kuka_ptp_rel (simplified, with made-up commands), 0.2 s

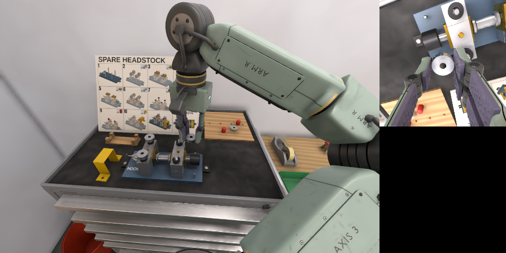R joints 62 112 -51 115 -51 111 -92, 549 22 1085, 1 -1 -100, 32 95 0, 28. Torso joints 604. Base. Camera 242 6 1347, 79 5 -61, 7 -100 0

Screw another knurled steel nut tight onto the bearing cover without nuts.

PTP_REL {A1 -2.66, A2 -0.59, A3 3.79, A4 2.44, A5 2.92, A6 1.30, A7 -5.50}
GRIP(18.1)
